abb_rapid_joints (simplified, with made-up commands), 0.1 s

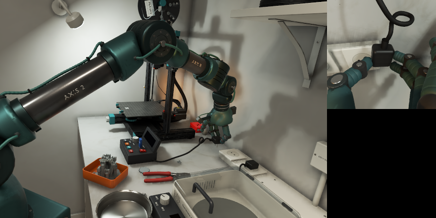R joints 32 54 65 -9 46 -70, 709 -386 102, 28 -4 -96, 67 72 17, 30, tips 0 -24 143, 35 81 144, 12 25 146, -12 22 146, -35 85 142. Camera -227 -487 493, 89 35 -30, 39 -92 9
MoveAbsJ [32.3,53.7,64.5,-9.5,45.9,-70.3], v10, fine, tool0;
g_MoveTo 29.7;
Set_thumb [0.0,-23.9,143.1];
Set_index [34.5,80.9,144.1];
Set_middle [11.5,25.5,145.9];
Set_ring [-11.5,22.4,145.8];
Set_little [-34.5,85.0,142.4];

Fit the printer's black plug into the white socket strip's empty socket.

MoveAbsJ [32.7,54.1,63.7,-9.9,46.2,-70.8], v50, fine, tool0;
g_MoveTo 14.9;
Set_thumb [0.0,16.4,119.0];
Set_index [34.5,81.4,143.8];
Set_middle [11.5,-9.7,130.3];
Set_ring [-11.5,-12.7,129.1];
Set_little [-34.5,84.9,142.5];
